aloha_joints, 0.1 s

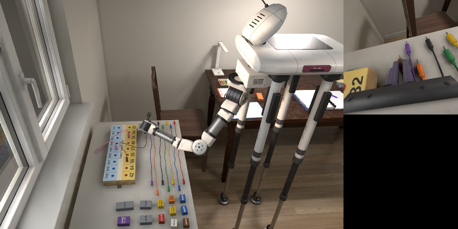R joints -41 43 75 86 -85 -67 -119, 760 -227 775, 1 -79 -61, -100 -1 -1, 11. Torso joints 672. Base. Camera 735 1275 1907, -8 -82 -56, -100 8 2
[-0.719, 0.745, 1.316, 1.506, -1.489, -1.172, -2.080, 0.10, 0.672, 0.000, 0.000, 0.000]

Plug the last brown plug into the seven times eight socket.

[-0.728, 0.775, 1.314, 1.527, -1.510, -1.184, -2.103, 0.00, 0.673, 0.000, 0.000, 0.000]
